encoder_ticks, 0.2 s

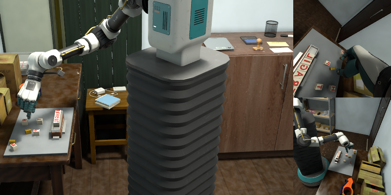R joints -8 46 99 61 -53 -43, 408 -415 866, 12 -14 -98, 75 66 0, 21, tips 15 22 124, 15 72 125, 6 43 74, -10 40 66, -21 39 60. Torso joints 449. Base. Camera 1103 974 1712, -62 -63 -46, -72 70 1
1953,2571,3180,2739,1446,1553,21,15,22,124,15,72,125,6,43,74,-10,40,66,-21,39,60,449,0,0,2048

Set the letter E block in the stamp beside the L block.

2029,2583,3096,2882,1372,1264,21,15,21,124,15,72,125,6,44,74,-10,40,66,-21,39,60,449,0,0,2048
